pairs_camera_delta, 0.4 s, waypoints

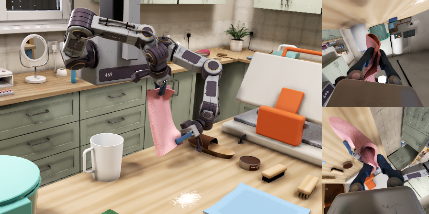R -3 -62 1398, 6 65 76, -57 -60 56, 4. L 60 131 1445, -69 41 -59, 55 -23 -80, 5. Base. Camera 671, 6 -95 -31

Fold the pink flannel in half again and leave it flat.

R: position x=-29 y=+28 z=+43 rotation rx=-11.3 ry=+2.5 rz=-9.6 grip=-4 | L: position x=+0 y=+22 z=+1 rotation rx=-8.9 ry=+8.3 rz=-17.0 grip=-3 | base forward=+0 left=+0 turn_left=+0.0
